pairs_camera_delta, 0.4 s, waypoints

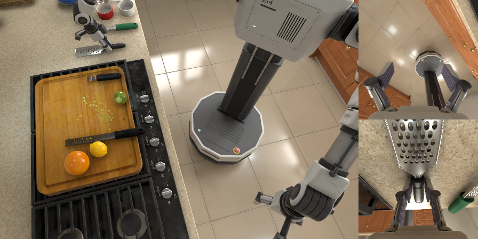R -365 -377 1251, 27 36 90, -22 -88 42, 27. L 280 271 728, -4 43 90, -87 -47 18, 96. Camera 990, 4 -44 -90

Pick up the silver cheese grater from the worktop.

R: position x=-18 y=+9 z=-21 rotation rx=+0.3 ry=+0.2 rz=+0.0 grip=-27 | L: position x=+0 y=+0 z=+0 rotation rx=+0.0 ry=+0.0 rz=+0.0
